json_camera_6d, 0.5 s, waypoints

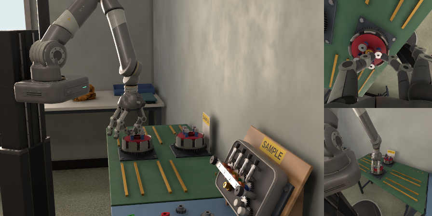R -136 99 1727, 0 98 22, -82 12 -55, 13, tips 0 -19 175, 30 95 176, 0 17 177, -30 94 176. Base. Camera 594, -1 -98 -22
{"arm": {"position": [-0.136, 0.099, 1.727], "rotation": [0.567, 0.180, -0.804, -0.824, 0.123, -0.554], "gripper": 0.013, "thumb": [0.000, -0.019, 0.175], "index": [0.030, 0.095, 0.176], "middle": [0.000, 0.017, 0.177], "ring": [-0.030, 0.094, 0.176]}, "base": [0.000, 0.000, 0.000]}

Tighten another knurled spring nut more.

{"arm": {"position": [-0.132, 0.100, 1.726], "rotation": [-0.462, 0.199, -0.864, -0.887, -0.097, 0.452], "gripper": 0.000, "thumb": [0.000, -0.003, 0.168], "index": [0.030, 0.095, 0.176], "middle": [0.000, -0.007, 0.166], "ring": [-0.030, 0.094, 0.176]}, "base": [0.000, 0.000, -0.001]}
